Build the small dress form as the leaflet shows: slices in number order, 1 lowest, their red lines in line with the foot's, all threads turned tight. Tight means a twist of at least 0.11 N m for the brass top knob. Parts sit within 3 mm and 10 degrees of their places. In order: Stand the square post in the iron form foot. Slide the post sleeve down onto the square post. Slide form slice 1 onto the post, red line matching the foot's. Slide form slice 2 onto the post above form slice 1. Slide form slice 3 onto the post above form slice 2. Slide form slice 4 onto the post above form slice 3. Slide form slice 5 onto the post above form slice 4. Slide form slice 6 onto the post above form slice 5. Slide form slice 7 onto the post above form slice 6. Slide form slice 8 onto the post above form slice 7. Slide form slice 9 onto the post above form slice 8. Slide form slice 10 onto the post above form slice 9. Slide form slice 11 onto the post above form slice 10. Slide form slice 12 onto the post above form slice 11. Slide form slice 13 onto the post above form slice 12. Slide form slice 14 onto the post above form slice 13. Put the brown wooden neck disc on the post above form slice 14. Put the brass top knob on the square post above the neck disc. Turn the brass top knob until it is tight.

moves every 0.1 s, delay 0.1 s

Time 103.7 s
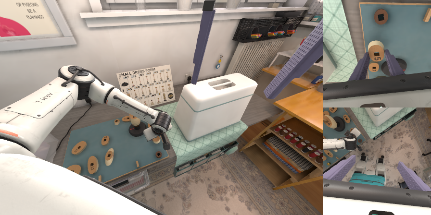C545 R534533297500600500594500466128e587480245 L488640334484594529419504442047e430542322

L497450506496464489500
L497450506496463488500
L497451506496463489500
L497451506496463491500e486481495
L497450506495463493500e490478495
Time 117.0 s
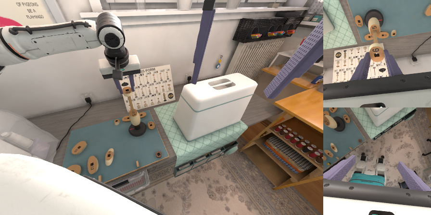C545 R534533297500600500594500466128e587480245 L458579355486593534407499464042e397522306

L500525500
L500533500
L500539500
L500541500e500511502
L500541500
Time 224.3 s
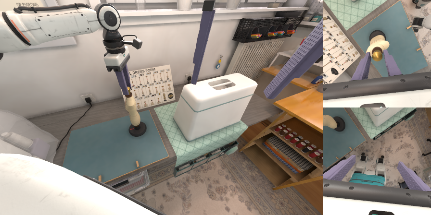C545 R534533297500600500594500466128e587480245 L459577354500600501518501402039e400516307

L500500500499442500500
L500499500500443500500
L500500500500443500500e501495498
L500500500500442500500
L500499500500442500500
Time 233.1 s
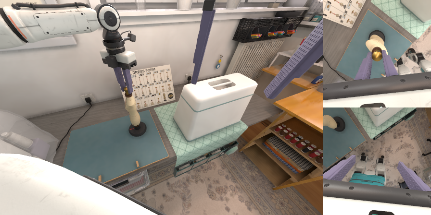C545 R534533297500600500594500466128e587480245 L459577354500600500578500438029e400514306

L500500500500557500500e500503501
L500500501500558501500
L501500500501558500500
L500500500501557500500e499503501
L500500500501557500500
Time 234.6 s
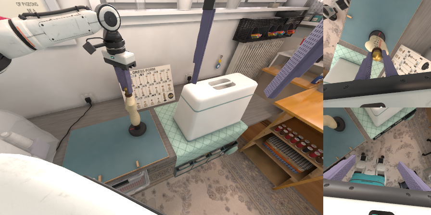C545 R534533297500600500594500466128e587480245 L459577354500600500422500563029e400520308

hold
hold
hold
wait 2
L500500500500475500500
L500500500500451499500e500496499
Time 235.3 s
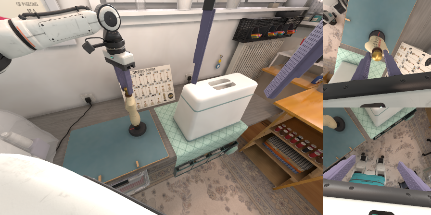C545 R534533297500600500594500466128e587480245 L459577354500600500420500559039e400520308

L500500500500444499500
L500500500500443500500
L501500500500443500500e502495500
L501500500500443500500
L500499500500443500500
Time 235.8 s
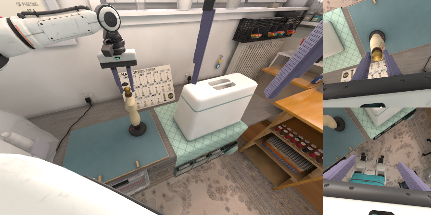C545 R534533297500600500594500466128e587480245 L459578354500600500406500467039e400518307

L499500500500443500500e500497499
L500500500500443500500
L501500500500443499500e501494499
L500500500500443499500
L500500500500443500500
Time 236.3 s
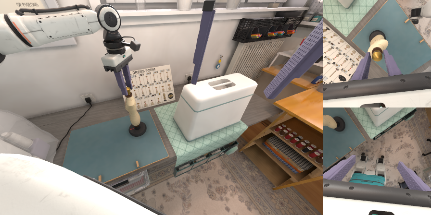C545 R534533297500600500594500466128e587480245 L459578354500600500498500400039e400516307

L500500500499442500500e502495499
L500500500499442500500
L500500500500443500500
L500500500500443500500e500495498
L500500500500443499500
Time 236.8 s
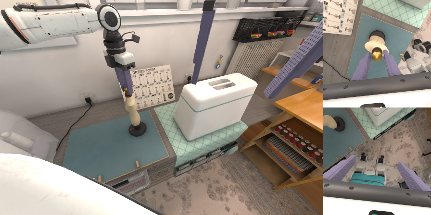C545 R534533297500600500594500466128e587480245 L459578354500600500588500453039e401513306

L500500500500443499500e500495498
L499500500500443500500
L500499500500443500500e502493498
L501500500500443499500
L500500500500447499494
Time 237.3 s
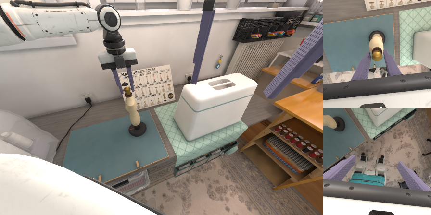C545 R534533297500600500594500466128e587480245 L459577354500600500581500558039e401510305

L500500500500467500500e501495499
hold
L500500500500499500494
hold
L500500500500500500494
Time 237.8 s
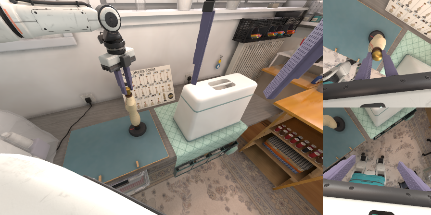C545 R534533297500600500594500466128e587480245 L459578354500600500552500585029e401509305

hold
hold
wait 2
L500500500500525500500
L500501500500549500500
L500500500500556500500e499505501
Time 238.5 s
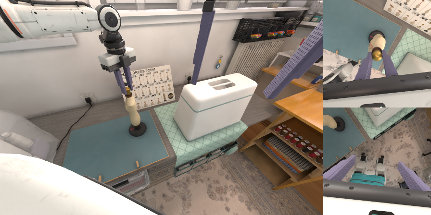C545 R534533297500600500594500466128e587480245 L459578354500600500573500569029e401511305

L500500500500557500500
L500500500500558501500e500505502
L500500500500557501500
L499500500500557500500e499503501
L499501500500557500500
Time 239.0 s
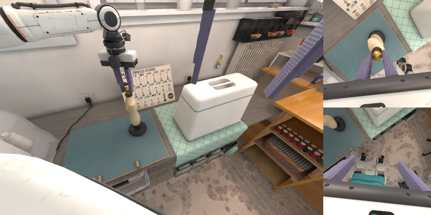C545 R534533297500600500594500466128e587480245 L459578354500600500594500467029e400513306

L500501500501557501500
L500501500501557501500e500503501
L500500501501557500500
L500500501501557500500
L500500501501558500500e500503501
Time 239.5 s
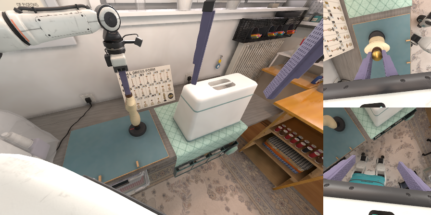C545 R534533297500600500594500466128e587480245 L459578354500600499524499403029e400516307

L500500501501558500500
L501500500501557500500
L500500500501557500500e499502500
L500500501501557500500
L500500500501557500500
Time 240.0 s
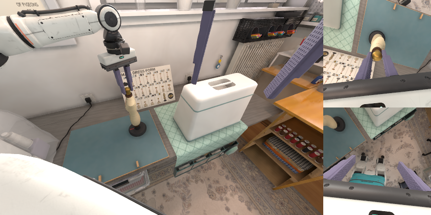C545 R534533297500600500594500466128e587480245 L459578354500600499417499444029e400518308

L500500500501557499500e498503500
L500500500500557499500
L501500500500557500500
L501500500500553500510e499503500
L500500500500533499500
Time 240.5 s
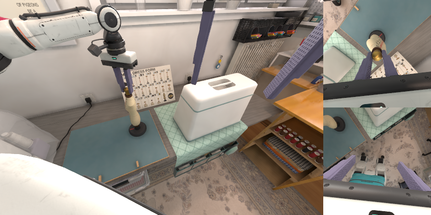C545 R534533297500600500594500466128e587480245 L459578354499600500412499548029e400520308

L500500500500511499500
hold
L500500500500500500500
hold
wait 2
L500500500500475500500
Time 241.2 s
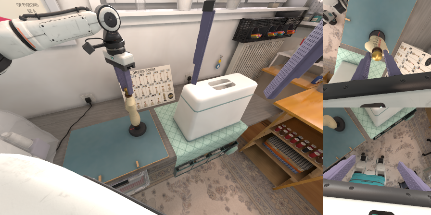C545 R534533297500600500594500466128e587480245 L459578354500600500423500564039e400520308

L500500500500450500500e500497499
L500500500500443500500
L500500500500443500500e501495499
L500501500500442500500
L500500500500442499500
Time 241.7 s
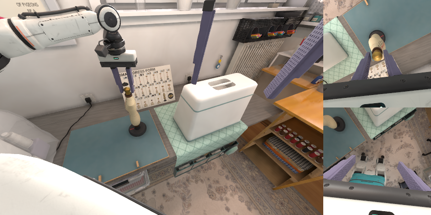C545 R534533297500600500594500466128e587480245 L458578354500600500403500476039e400518308

L500500500500442499500e501494499
L500500500500442500500
L501500500500443500500
L500501500499443500500e501496499
L500500500499442500500
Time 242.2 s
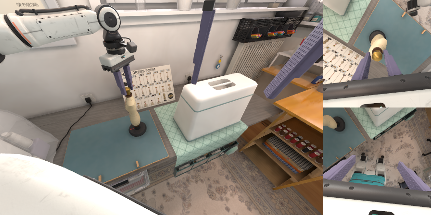C545 R534533297500600500594500466128e587480245 L459578354500600500478500402039e400516307

L500499500500442500500
L500500500500442500500e500495498
L500500500500442500500
L500499500500442500500
L500500500500442499500e500495498
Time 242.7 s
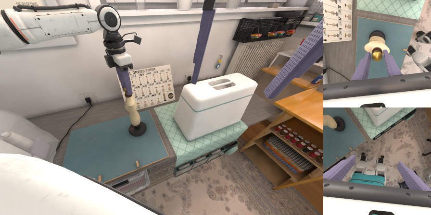C545 R534533297500600500594500466128e587480245 L459578354500600500578500438039e400514306

L500501500500443499500
L500500499499443500500
L500500500499442500500e502493499
L500500501500442500500
L500499500500442500500
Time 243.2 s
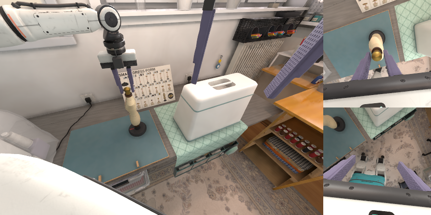C545 R534533297500600500594500466128e587480245 L459578354500600500590500543039e401511306

L500500499500446500494e501494497
L500500500500467500500
hold
L500500500500499499494
hold
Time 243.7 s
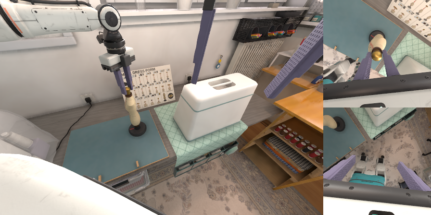C545 R534533297500600500594500466128e586480245 L459578354500600500548500588029e401509305

L500500500500500500494
hold
hold
hold
hold
L500500500500523500500
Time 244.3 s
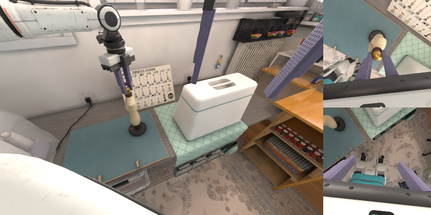C545 R534533297500600500594500466128e587480245 L459578354500600500548500588029e401509305

L500500500501546500500
L500500500501553500500e499503501
L500500501500553500500
L500500501500553500500
L500500500501553500500e498505501
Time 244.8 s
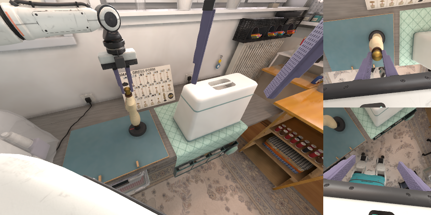C545 R534533297500600500594500466128e587480245 L459578354500600499598500521029e401512306

L500500500501554500500
L500500500500554500500
L500500500500553500500e500503501
L500500500501553500500
L501500500501554500500
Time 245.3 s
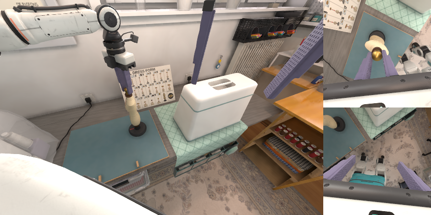C545 R534533297500600500594500466128e587480245 L458578354500600500576500434029e400514306

L500500500500554500500e500502501
L500500501500553501500
L500500500501553500500
L500500500501554500500e499503500
L500500500501554500500
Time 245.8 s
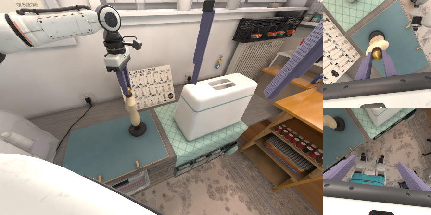C545 R534533297500600500594500466128e587480245 L458578354500600499472500404029e400517307

L500500501501553500500
L500500501501553500500e499504501
L500500500501553500500
L501500500500554500500e499502500
L500500500500554500500
